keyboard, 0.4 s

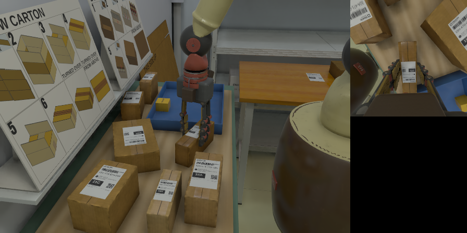R 53 465 764, 1 100 1, -86 0 50, 46. Camera 542, 0 47 88, 100 1 0

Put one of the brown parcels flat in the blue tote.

> a6 r20 q1 x13
